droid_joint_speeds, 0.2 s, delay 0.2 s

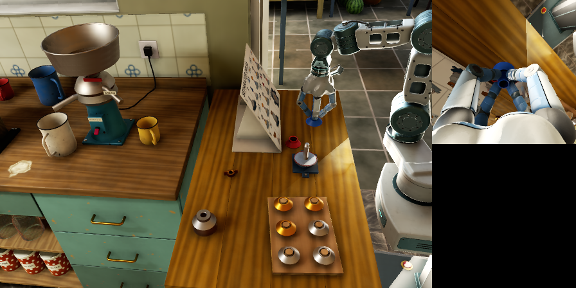R joints 75 -65 -6 116 1 69 -102, 388 -218 995, 0 -1 -100, 0 100 -1, 20, tips 0 -20 156, 19 0 156, 0 19 156, -20 0 156. Torso joints 546. Base. Camera 441 922 1769, 21 -75 -63, -97 -22 -7

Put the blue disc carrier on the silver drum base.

[-0.43, -0.24, -0.10, 0.09, 0.00, 0.01, 0.67, 0.97, 0.000, 0.000, 0.000, 0.000, 0.000, 0.000, 0.000, 0.000, 0.000, 0.000, 0.000, 0.000, 0.000, 0.000, 0.000, 0.00]
